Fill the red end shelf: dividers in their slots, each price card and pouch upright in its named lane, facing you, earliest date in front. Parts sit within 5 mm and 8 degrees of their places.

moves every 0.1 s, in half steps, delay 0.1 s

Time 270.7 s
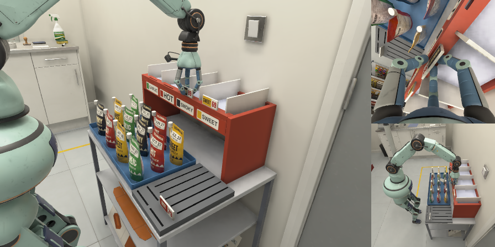C527 R504574467498600495582504557019t500480646i514509646m486509646e439468433

R500472500t500501500
R497458492
R494450479i501500500
R490462455
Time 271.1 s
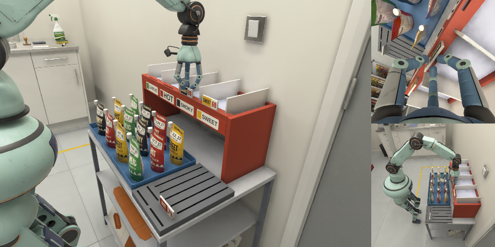C527 R503567466498600495582504557020t500481646i515509646m484509646e437466432

R485482426
R481504408
R482522402502500500500
R482536402
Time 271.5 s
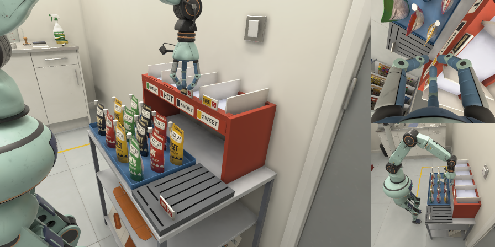C527 R500565449498600496582504557021t500482646i516509646m484509646e433458424

R481544408500500500500
R483552410500500498500
R485558412
R486562414500500500500
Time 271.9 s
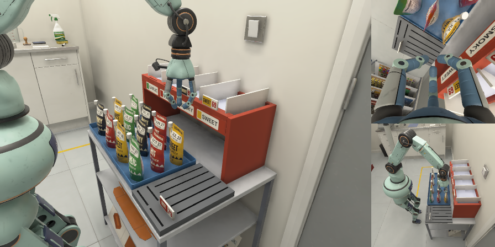C527 R496575428499600497582502557021t500482646i516509646m484509646e433455416

R486564418502500500500
R488568420
R488570422
R489572425500500500500
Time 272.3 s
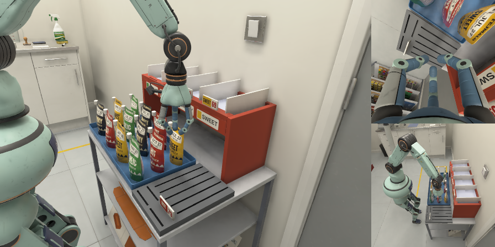C527 R494590410499600498582502557021t500482646i516509646m484509646e438459409

R489574427502500498500
R491574429
R489576429
R491576431
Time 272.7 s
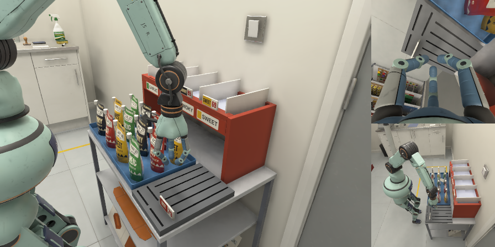C527 R491607394499600500582501557021t500482646i516509646m484509646e447467400

R492574435
R493564445500500498500
R494548459
R496536476500500500500
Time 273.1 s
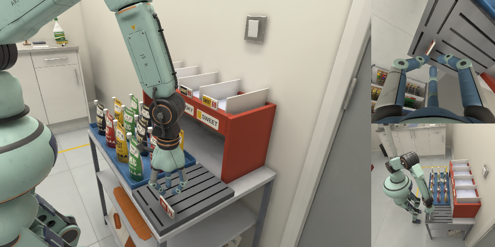C527 R490622381500600500582500557021t500482646i516509646m484509646e455478391

R499530490
R500522498
hold
hold
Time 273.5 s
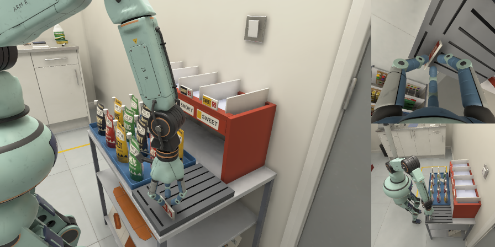C527 R490627378499600500582500557021t500482646i516509646m484509646e458484388

hold
R500514500
R500528500
R500530500
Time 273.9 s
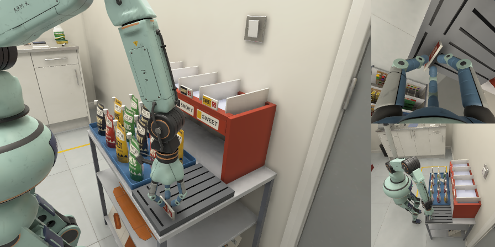C527 R489630378500600500582500557021t500482646i516509646m484509646e458485388

R500524500
R500514500
R500506500
hold
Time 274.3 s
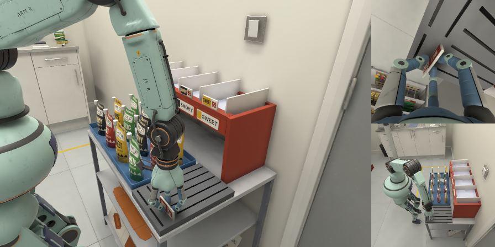C527 R489634378500600500582500557021t500482646i516509646m484509646e460489387

hold
Rt500504500i496498500m504497500
hold
Rt500504500
Rt500504500i496498500m504497500
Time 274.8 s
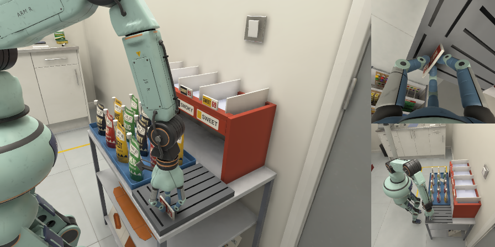C527 R489634378500600500582500557014t500485646i513508646m487507647e460490387

Rt500504500i496498500m504498500
Rt500504500i496498500m504498500
Rt500499500i496497500m501500500
Ri495497500
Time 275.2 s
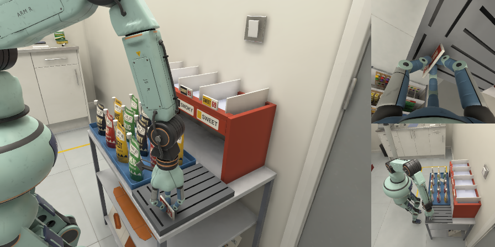C527 R489634378500600500582500557008t500488647i510506647m490506647e460490387

Ri495496499
Rt500502499i498498499m502499499
Rt500509496i491494493m510494494
Rt500516492i483490487m519489488
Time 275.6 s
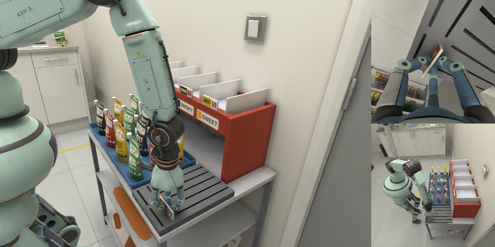C527 R489634378500600500582500557006t500486647i507504647m491506647e460490387

R500498500t500520489i478486482m523486483
R500484500i479487483m521487484
R500466502
R499454508
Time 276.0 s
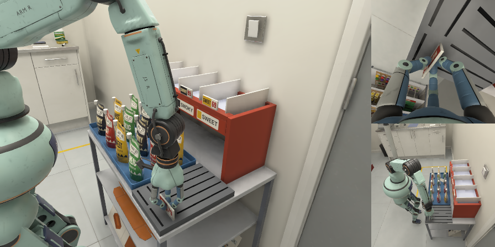C527 R489632378500600500582500557001t500488646i505504645m494504645e460488388

R498446520
R496434540498500500500
R494426560
R493428572498500500500
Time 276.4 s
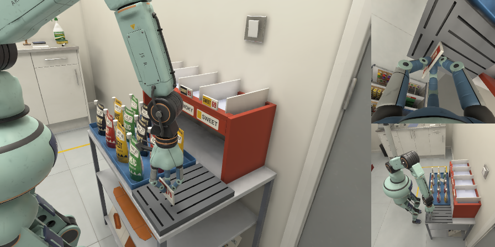C527 R489618385500600499582500557001t500489646i505504645m494504645e455478392

R495428576
R494428578498500500500
R492430580
R492432584498500500500
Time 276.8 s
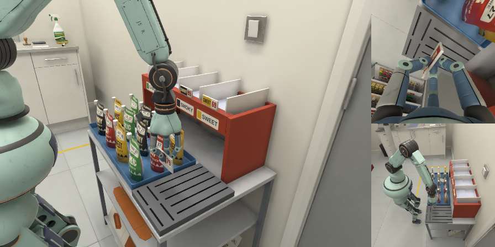C527 R487602401501600497582501557000t500489646i505504645m494504645e445465403

R494434584498500500500
R494436584498500500500
R494440584498500500500
R494440586498500500500
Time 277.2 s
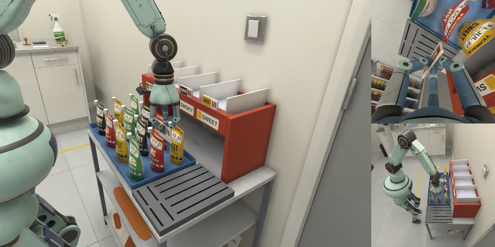C527 R486588420502600495582501557000t500489646i505504645m494504645e435456412

R495440588498500500500
R495444590498500500500
R495448592498500500500
R497450594
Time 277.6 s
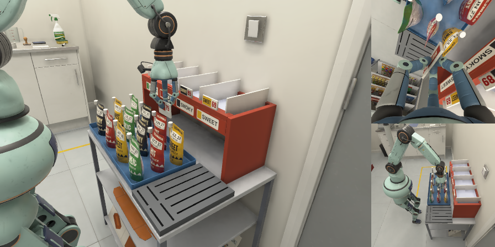C527 R484575440503600493582502557000t500489646i505504645m494504645e426451419

R497454596498500500500
R497462596
R498468600498500498500
R500474602
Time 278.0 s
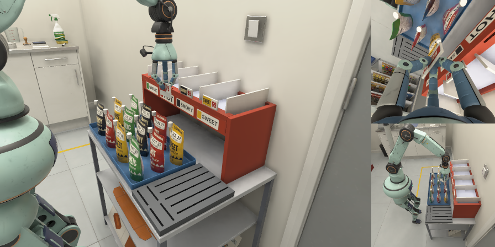C527 R483565461503600491582503557000t500489646i505504645m494504645e422451427

R500482602
R502490603500500500500
R504500601498500500500
R504508585
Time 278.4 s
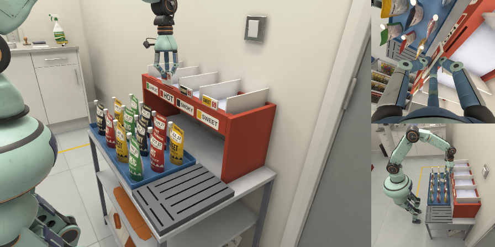C527 R483562484504599490582503557000t500489646i505504645m494504645e423457437

R504512563
R503514534
R501516512
R500510502
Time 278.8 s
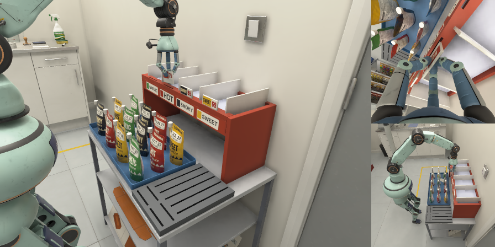C527 R484565496504599489582503557000t500489646i505504645m494504645e426465446

R500504500
hold
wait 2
R502508500502502500500
R502514502502502502500
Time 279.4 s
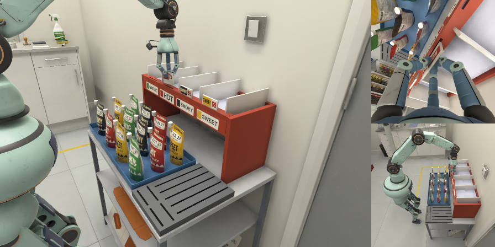C527 R484566496504599489582503557000t500489646i505504645m494504645e426465446

R502514502
R500512504
R498510504
R498508504
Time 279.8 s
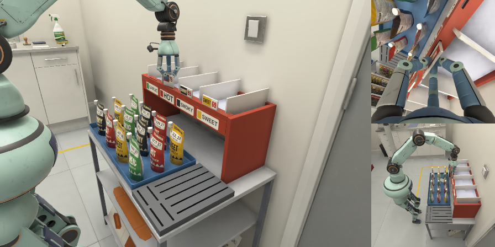C527 R484569496503599490583503556000t500489646i505504645m494504645e427467447

R500508502502500500500
R502510498506500503500
R505518494509500507500
R505522494511500509500
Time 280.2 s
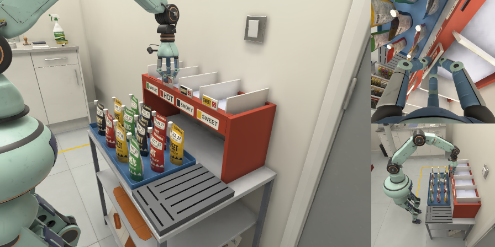C527 R484571497502600492583503556000t500489646i505504645m494504645e428468447

R504514496508500505500
R502504498
hold
hold
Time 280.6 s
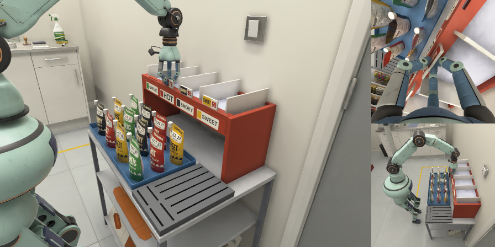C527 R484573496498600497583503556000t500489646i505504645m495504645e430468446

Rt500509495i489493492m511494493
Rt500501500i499500500m501500500
Rt500498500i502501500m498501500
Rt500496500i503502500m496502500
Rt500490500i511506500m490505500
Rt500475499i521512500m479511501
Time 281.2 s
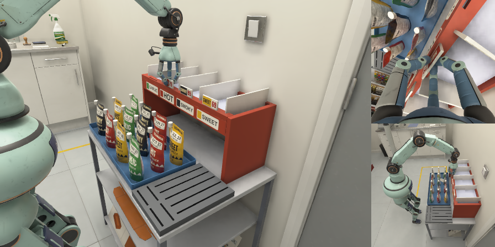C527 R484574496498600497583503556007t500485646i508505646m492506645e430468446

Rt500481500i520511501
Rt500489500m486508501
Rt500499500
Rm497502500
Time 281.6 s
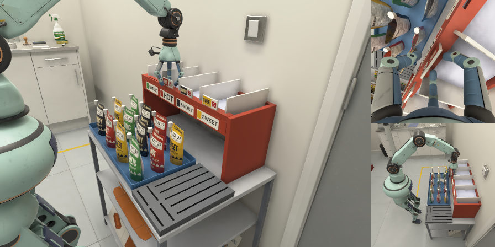C527 R484574496498600497583503556050t500465646i528516647m473516646e430468446

R500490500t500501500
R500472500
R490456497
R474448495502500500500
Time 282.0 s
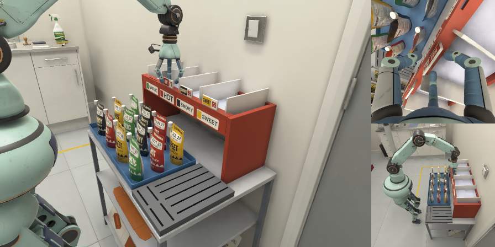C527 R484570496498600497583503556051t500466646i529517647m471517646e429467445

R449458491
R421480488
R407510489500500500500
R404536491
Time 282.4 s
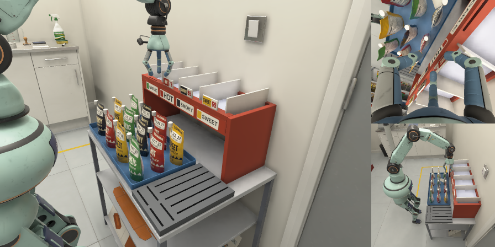C527 R471563494498600498583502556051t500466646i529517647m471517646e421457441

R410558495502498500500
R418572498
R426580501502500500500
R432584501502500498500
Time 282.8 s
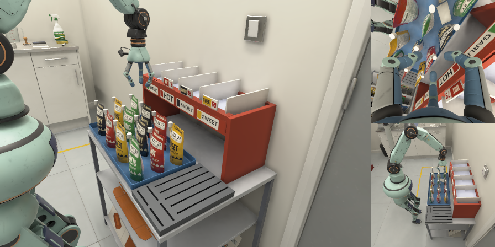C527 R451576492499600499582501557051t500466646i529517647m471517646e414454442

R440580502
R447574503
R461560504
R480540502
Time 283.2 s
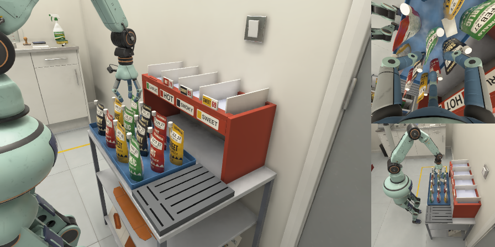C527 R439593493500600500582500557051t500466646i529517647m471517646e413458449

R490522501
hold
hold
hold
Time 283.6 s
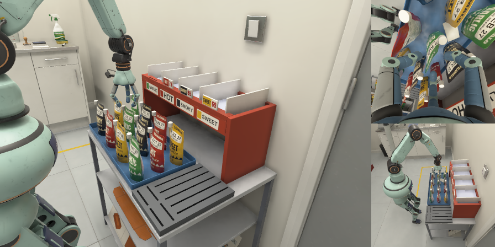C527 R436597493500600500582500557051t500466646i529517647m471517646e414461452

hold
hold
hold
hold
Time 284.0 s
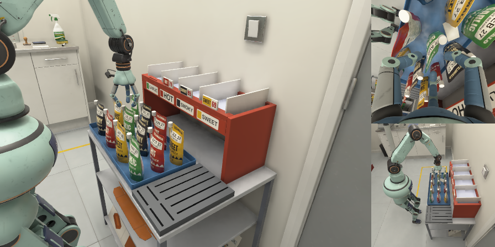C527 R437597493500600500582500557051t500466646i529517647m471517646e414461452

R506510503500494500500
R510524503500488500500
R508542503500490500500
R506554503500494498500
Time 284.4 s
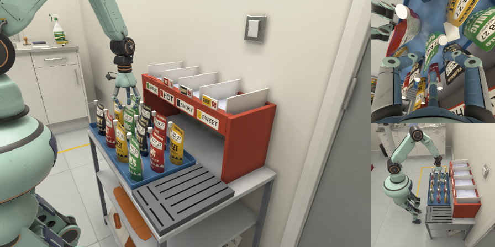C527 R438601494500600500579500561051t500466646i529517647m471517646e415463454

R502562502500496498500
R500562502
R500552500
R500536498
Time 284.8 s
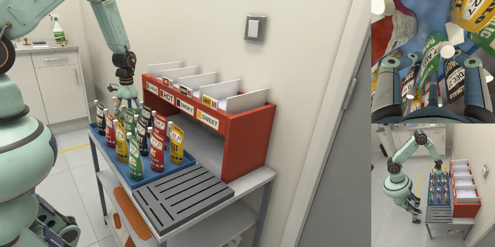C527 R438614494500600500578500563051t500466646i529517647m471517646e419472460

R500522500
hold
hold
hold
Rt500502500i498499500m501499500
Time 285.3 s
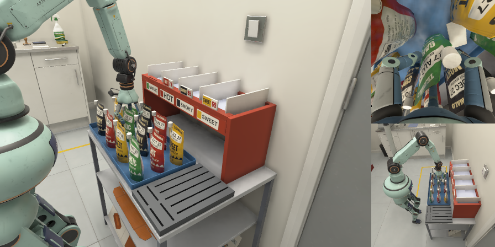C527 R438618494500600500578500563051t500466646i529517647m471517646e420476462

Rt500504500i496497500m504497500
Rt500504500
Rt500504500i496497500m504498500
Rt500504500i496497500m504498500
Rt500504500i496498500m504498500
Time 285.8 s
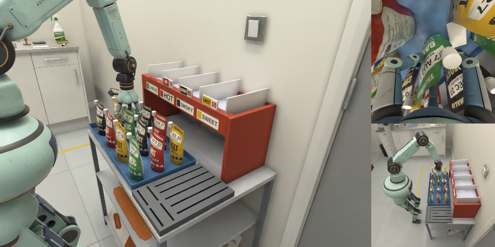C527 R438618494500600500578500563042t500471646i525514647m475515646e420476462

Rt500504500i495498500m504498500
Rt500505500i495497500m504498500
Rt500505500i495497500m504497500
Rt500506500i494496500m504497500
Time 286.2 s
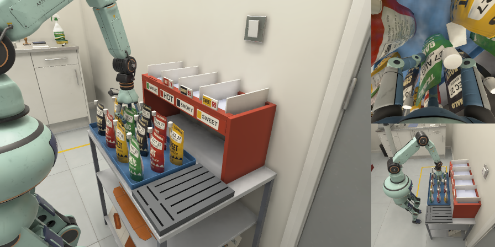C527 R438618494500600500578500563035t500474647i521513647m478513647e420476462

Rt500506500i494496499m505497500
Rt500507499i493496498m506497499
Rt500508499i493495499m506496499
Rt500503499i493495499m507496499
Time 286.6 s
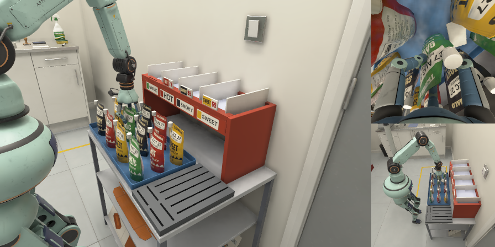C527 R438618494500600500578500563029t500478648i519511648m480512648e420476462

Rt500505498i495496497m505497498
Rt500509496i489494494m511494495
Rt500514495i486492492m514492493
R500488500t500513495i485492493m514492493
R500472500
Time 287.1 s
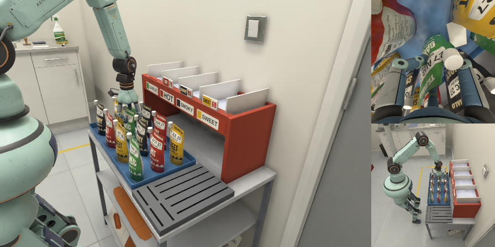C527 R438618494500600500578500563023t500481647i516510647m482510647e420476462

R500462500
R500456500i489493494
R502446504
R505436511
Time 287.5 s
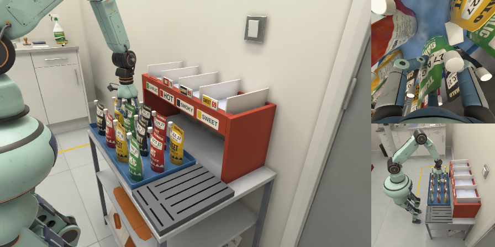C527 R438611494500600500578500563018t500483647i513509646m484508646e418471459

R509424515
R512410519
R514400521
R516398524
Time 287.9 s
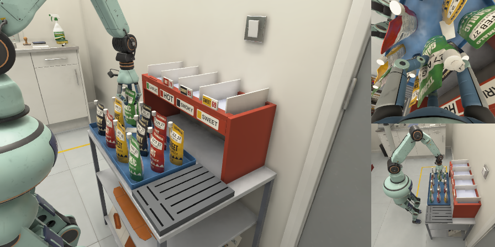C527 R440595497501600500578500563018t500483647i513509646m484508646e414462452

R518400526500500500500
R519400528502502498500
R523402528504502496500
R525402531505502494500
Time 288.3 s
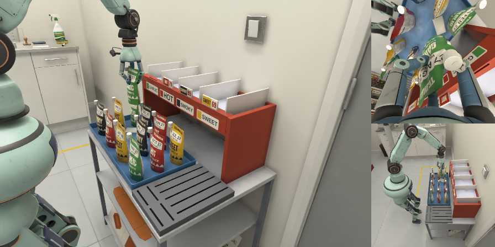C527 R444573503501600501578499563017t500483646i513508646m484508646e409453445

R529404533505502492500
R532410537505502490500
R540416542505502490500
R548422547507504491500
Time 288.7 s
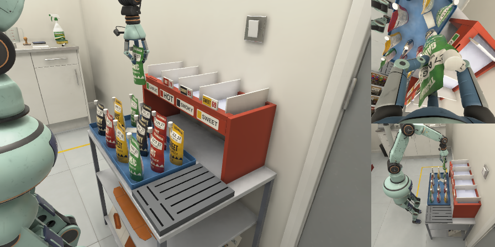C527 R450552510507600505579492561017t500483646i513508646m484508646e406450441

R557438552507504491500
R567454557507502491500
R574478562507502491500
R580498564507502491500
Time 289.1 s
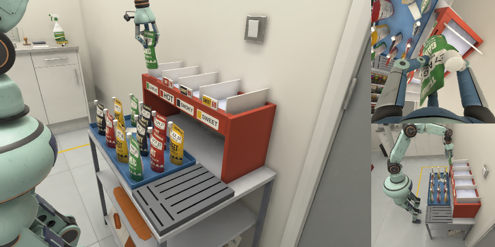C527 R463538522513599509579484559017t500483646i513508646m484508646e409454445

R580518562507502491500
R577530558509502491500
R573540555507502491500
R569546551507502493500
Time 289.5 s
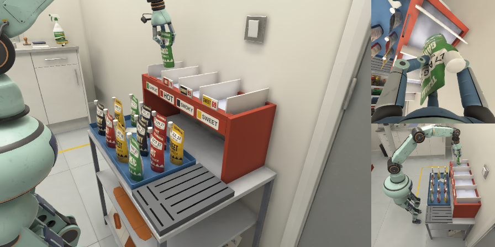C527 R481541536519597514579476557017t500483646i513508646m484508646e419469456

R558546542505502494500
R547542533
R530530521
R515522512
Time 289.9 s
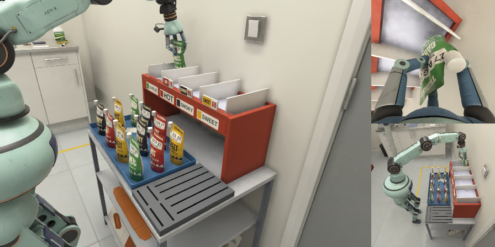C527 R493551545523596515579473555017t500483646i513508646m484508646e427490466

R506510505
R502502502
Rm511495495
hold
